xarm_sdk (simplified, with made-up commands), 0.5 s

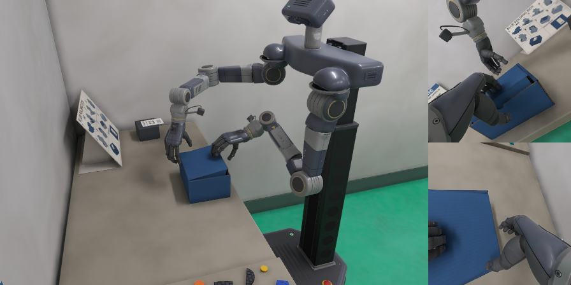R 529 -85 121, -28 -23 -93, 67 65 -36, 83, tips 16 -3 124, 21 96 126, 4 96 126, -13 96 121, -27 96 107. L 374 -53 100, 44 -1 -90, -90 6 -44, 61, tips 15 -9 125, 21 -85 125, 4 -86 126, -12 -85 121, -27 -87 109. Base. Camera 747 1167 816, -24 -86 -46, -96 28 -2
right.set_servo_cartesian([528.8, -85.2, 121.2, -159.0, -1.9, 133.8])
right.set_gripper_position(739)
right.move_thumb(16.0, -2.5, 124.4)
right.move_index(20.6, 95.8, 125.6)
right.move_middle(3.9, 95.9, 125.5)
right.move_ring(-12.5, 96.2, 121.3)
right.move_little(-27.2, 95.8, 106.6)
left.set_servo_cartesian([374.0, -52.6, 100.5, -154.2, 0.9, -93.6])
left.set_gripper_position(541)
left.move_thumb(15.5, -9.5, 124.8)
left.move_index(21.3, -85.3, 125.3)
left.move_middle(3.8, -85.9, 125.6)
left.move_ring(-12.4, -85.2, 121.5)
left.move_little(-27.4, -87.1, 109.4)
base.move(0.0, 0.0, 0.0)

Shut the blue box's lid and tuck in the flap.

right.set_servo_cartesian([534.1, -104.2, 157.3, -158.9, -2.0, 133.9])
right.set_gripper_position(735)
right.move_index(20.6, 96.0, 125.5)
right.move_middle(3.9, 96.1, 125.5)
right.move_ring(-12.5, 96.4, 121.2)
right.move_little(-27.6, 97.1, 105.9)
left.set_servo_cartesian([369.9, -53.3, 73.2, -155.8, 0.7, -93.6])
left.set_gripper_position(525)
left.move_index(21.3, -84.1, 125.3)
left.move_middle(3.8, -83.9, 124.6)
left.move_ring(-12.5, -85.5, 121.5)
left.move_little(-27.4, -86.7, 109.7)
base.move(0.1, 0.0, 0.0)
